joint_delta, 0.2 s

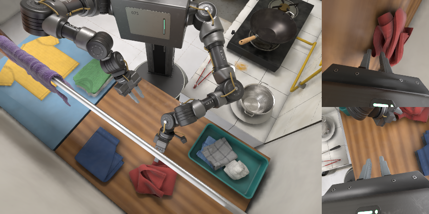R joints 120 14 -106 112 -45 5 -50, 500 38 948, 23 47 -85, 90 -44 0, 24. L joints 74 31 -73 89 -54 -43 23, 725 175 807, 73 -14 -67, 66 -14 74, 25. Torso joints 576. Base. Camera 841 224 1751, -37 -9 -93, -22 98 -1

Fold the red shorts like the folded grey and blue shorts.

L503490498473513509482500 B500500500
